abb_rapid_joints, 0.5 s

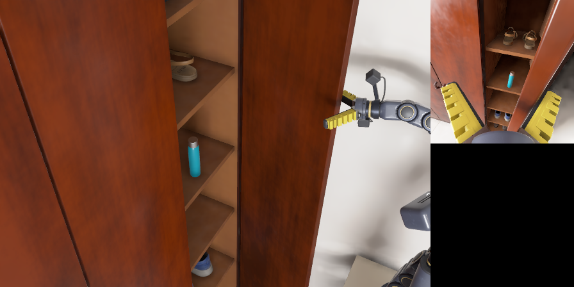R joints 12 -7 9 17 15 20 154, 284 -52 742, 97 19 -16, 20 -98 0, 87. Camera 36 878 1442, 39 -65 -66, -87 -50 -2
MoveAbsJ [12.0,-7.5,8.6,16.8,15.1,20.3,153.9], vmax, fine, tool0;
g_MoveTo 87.5;

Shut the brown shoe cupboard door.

MoveAbsJ [-0.5,-6.0,3.7,18.8,24.6,14.5,152.6], vmax, fine, tool0;
